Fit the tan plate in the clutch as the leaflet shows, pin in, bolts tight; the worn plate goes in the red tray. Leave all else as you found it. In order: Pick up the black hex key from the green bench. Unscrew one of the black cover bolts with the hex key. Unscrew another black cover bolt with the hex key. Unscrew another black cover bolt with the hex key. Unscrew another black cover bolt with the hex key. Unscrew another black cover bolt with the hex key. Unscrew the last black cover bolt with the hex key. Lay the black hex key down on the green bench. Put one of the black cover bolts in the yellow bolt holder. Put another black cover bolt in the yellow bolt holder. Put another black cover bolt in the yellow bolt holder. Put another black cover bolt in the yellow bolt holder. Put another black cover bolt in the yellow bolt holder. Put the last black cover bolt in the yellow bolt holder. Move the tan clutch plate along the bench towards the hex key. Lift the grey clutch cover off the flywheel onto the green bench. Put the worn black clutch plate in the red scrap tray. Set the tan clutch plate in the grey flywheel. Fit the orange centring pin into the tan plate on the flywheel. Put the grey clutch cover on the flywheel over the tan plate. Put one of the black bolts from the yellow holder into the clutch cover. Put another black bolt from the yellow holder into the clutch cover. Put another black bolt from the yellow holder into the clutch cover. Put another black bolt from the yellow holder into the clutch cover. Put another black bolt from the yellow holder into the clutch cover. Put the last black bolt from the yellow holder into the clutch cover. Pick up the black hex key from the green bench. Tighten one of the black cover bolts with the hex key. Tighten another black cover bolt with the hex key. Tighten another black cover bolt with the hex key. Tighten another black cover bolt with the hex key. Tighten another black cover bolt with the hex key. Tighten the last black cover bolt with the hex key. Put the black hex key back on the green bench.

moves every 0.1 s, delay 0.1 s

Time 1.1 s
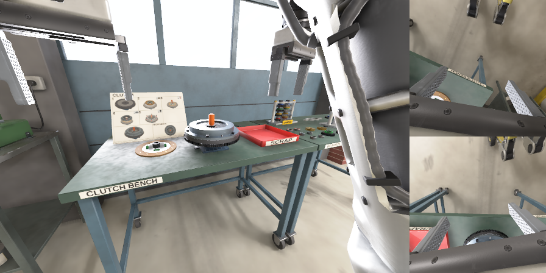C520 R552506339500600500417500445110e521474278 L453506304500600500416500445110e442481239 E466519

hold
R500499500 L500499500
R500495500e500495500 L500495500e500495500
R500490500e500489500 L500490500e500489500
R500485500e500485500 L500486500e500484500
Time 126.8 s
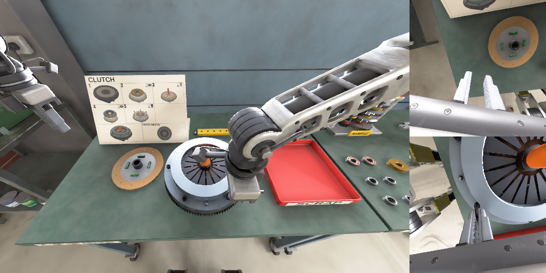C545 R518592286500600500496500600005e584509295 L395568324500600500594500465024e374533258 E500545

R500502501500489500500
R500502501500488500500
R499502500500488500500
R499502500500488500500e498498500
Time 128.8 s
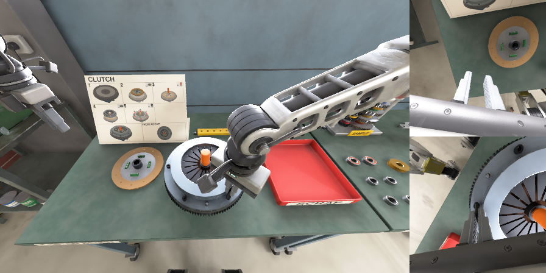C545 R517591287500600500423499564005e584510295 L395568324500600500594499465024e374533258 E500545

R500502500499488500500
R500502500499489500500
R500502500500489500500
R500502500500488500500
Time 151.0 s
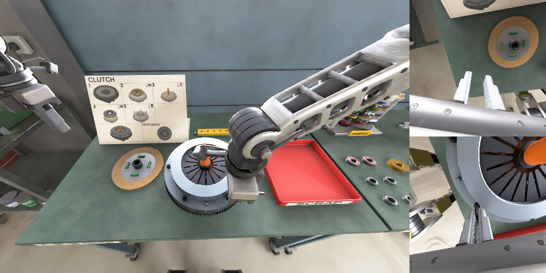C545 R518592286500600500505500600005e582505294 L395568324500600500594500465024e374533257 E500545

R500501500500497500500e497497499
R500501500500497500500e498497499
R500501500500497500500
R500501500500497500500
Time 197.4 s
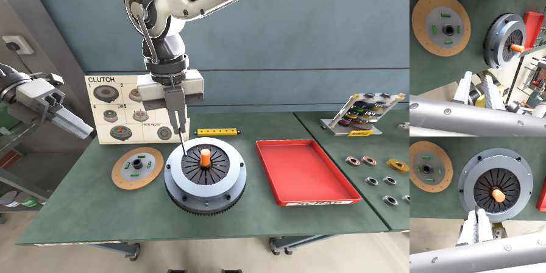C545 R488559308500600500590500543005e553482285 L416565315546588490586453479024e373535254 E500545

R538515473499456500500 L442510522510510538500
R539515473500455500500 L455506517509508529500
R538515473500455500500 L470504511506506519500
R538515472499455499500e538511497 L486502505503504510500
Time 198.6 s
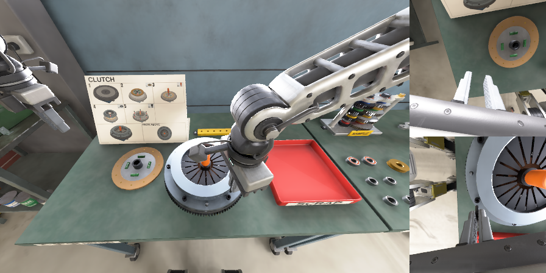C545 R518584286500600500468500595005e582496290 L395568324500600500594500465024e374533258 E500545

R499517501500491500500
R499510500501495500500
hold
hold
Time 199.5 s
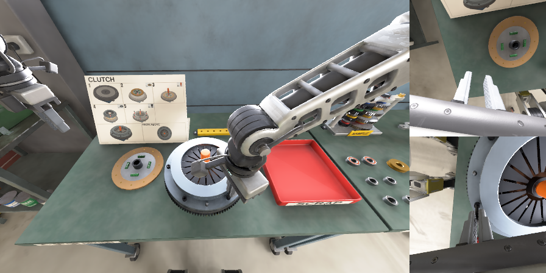C545 R518591287500600499456500590005e580501293 L395568324500600500594500465024e374533258 E500545

R500501500500486500500
R500501500500485500500
R500501501500485500500
R499501501500485500500
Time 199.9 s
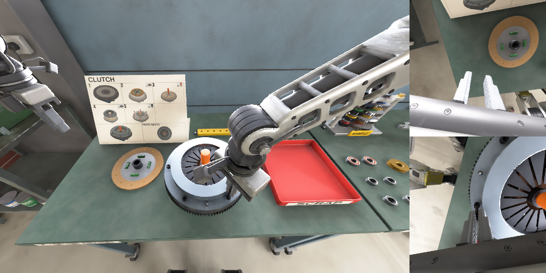C545 R518591287500600500438500578005e581502293 L395568324500600500594500465024e374533258 E500545

R499501501500485500500
R499501500500485500500e498499501
R499501500500486500500
R500501501500486500500
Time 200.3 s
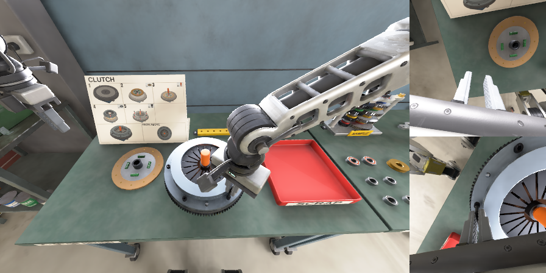C545 R517591287500600500424500564005e580502294 L395568324500600500594500465024e374533258 E500545

R500500501500485500500
R500500501500485500500
R500500501501485499500
R500500501501486499500
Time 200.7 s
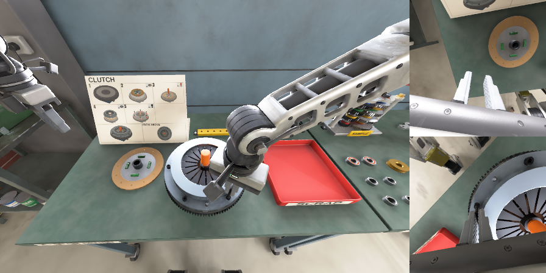C545 R517592287499600499411500546005e581503294 L395568324500600500594500465024e374533258 E500545

R500500501500486500500
R500500501500485500500
R500500501501485500500
R500500501501485500500e497497499
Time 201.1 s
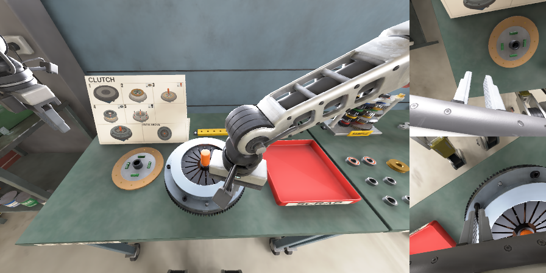C545 R516592287500600499402500522005e581505295 L395568324500600500594500465024e374533258 E500545

R500500501500485499500
R500501501500486499500
R500501501501486500500
R500501501501485500500
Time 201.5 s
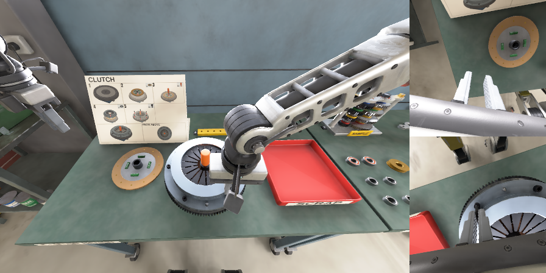C545 R516592288500600499400500500005e580504295 L395568324500600500594500465024e374533258 E500545

R499500501500485500500
R499500501500486500500
R499500501501486500500
R500501501501487500500
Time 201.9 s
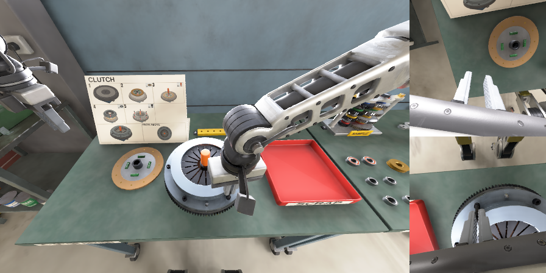C545 R516592287500600499402500480005e580505295 L395568324500600500594500465024e374533258 E500545

R500501501500495500500
R500502501500504500500
R500501501501505500500
hold
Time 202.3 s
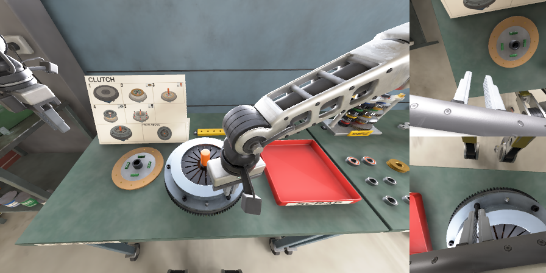C545 R516592288500600499404500473005e580506295 L395568324500600500594500465024e374533258 E500545

R500500501
hold
R500500501500497500500
R499500500500478500500
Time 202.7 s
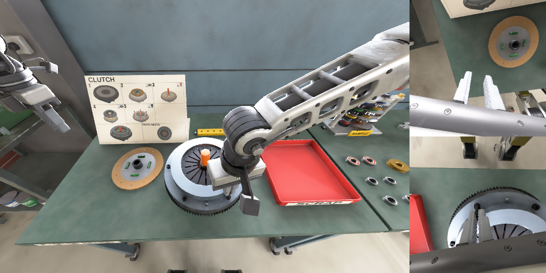C545 R516592288500600499404500472005e580506295 L395568324500600500594500465024e374533258 E500545

R498500499500458500500e497500501
R498500499501449500500
R499499499501451500500
R499496499500471500500
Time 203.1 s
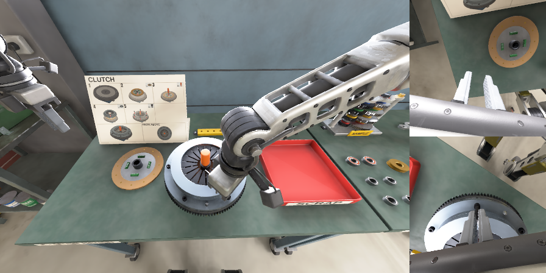C545 R515592287500600500443500418005e580507296 L395568324500600500594500465024e374533258 E500545

R500492500500496500500
R501494501500525500500e501492497
R502498501500547500500e500492497
R502500502500557500500
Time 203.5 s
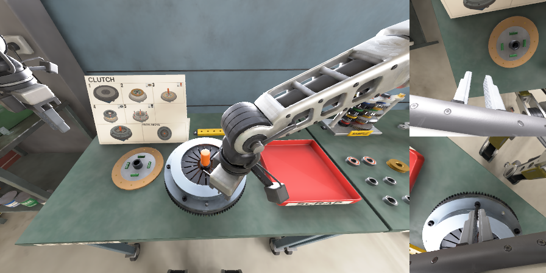C545 R515590287500600500422500438005e580505295 L395568324500600500594500465024e374533258 E500545

R503500501500558500500
R503500501500558500500e500493497
R503501500500559500500
R503501499500559500500e499491496
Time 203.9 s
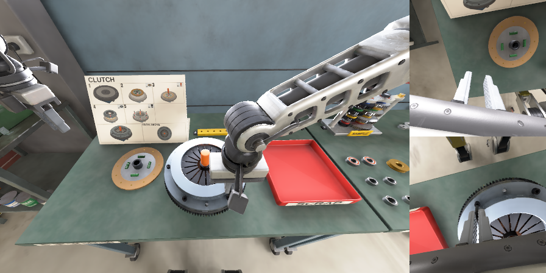C545 R516590288500600500400500510005e580503294 L395568324500600500594500465024e374533258 E500545

R503500498500558500500
R502500497500558500500
R502500498500559500500e497492497
R501500498500559500500
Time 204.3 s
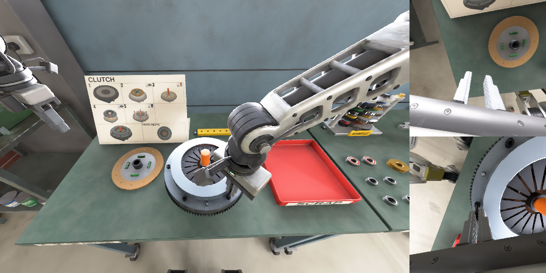C545 R518590287500600500454500589005e580499292 L395568324500600500594500465024e374533258 E500545

R500500497500558499500
R500501497500558499500e493490497
R500500497500558500500
R499500497500559500500
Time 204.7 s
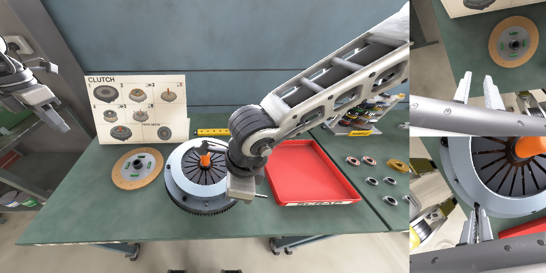C545 R518590285500600500539500592005e577495291 L395568323500600500594500465024e374533258 E500545

R498500498500559500500e489488496
R498500498500558499500
R497500498500558499500
R497501499500559500500
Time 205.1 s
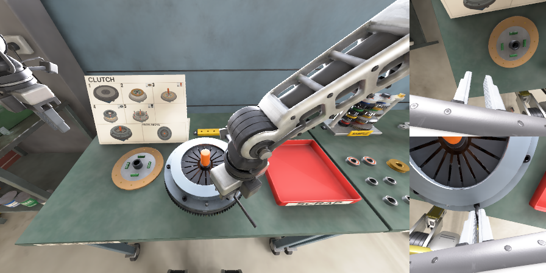C545 R517590284500600500596500528005e572490289 L395568324500600500594500465024e374533258 E500545

R497501501501559500500
R497500501500558499500e484486493
R498500501500558500500
R498500502500559500500
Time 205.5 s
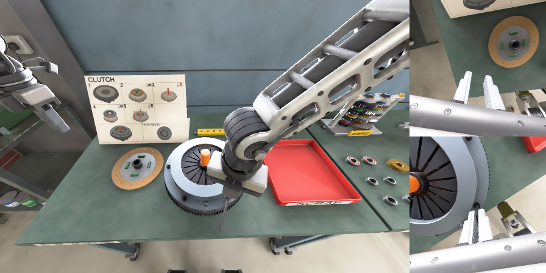C545 R515591285500600500588500453005e568486288 L395568324500600500594500465024e374533258 E500545

R498500502500555500500
R499500502500534500500
hold
R500500500500502500500
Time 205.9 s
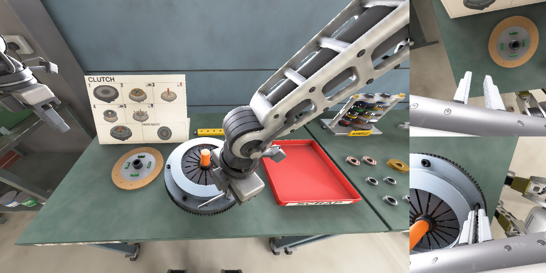C545 R515591286500600500543500410005e562481284 L395568324500600500594500465024e374533258 E500545

hold
hold
R500500500500499500500
R500502499500497500500
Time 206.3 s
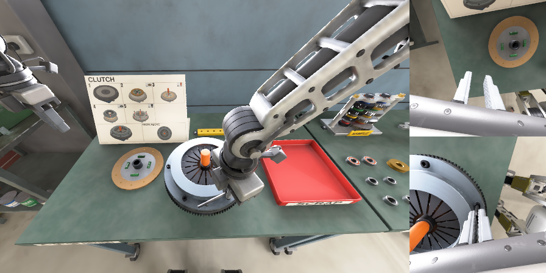C545 R515591286500600500543500410005e562481284 L395568324500600500594500465024e374533258 E500545

R500503499500496500500
R500503499500495500500
R501503500500491500500
R501502499500472500500
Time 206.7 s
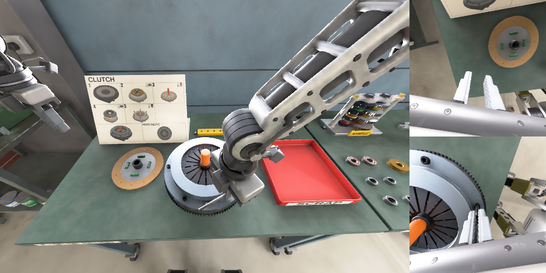C545 R515592285500600500551501414005e562482285 L395568324500600500594500465024e374533258 E500545

R502501498500453499500
R503500499500444500500
R503500499499442500500
R503500500499442500500
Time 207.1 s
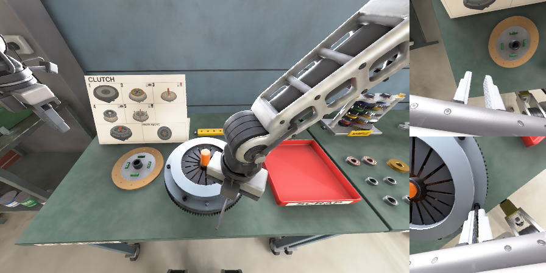C545 R516592285500600500597500475005e568487289 L395568324500600500594500465024e374533258 E500545

R503500500500442500500e511510505
R503500501500442500500
R503500501500442500500
R503500502500443500500e510509503
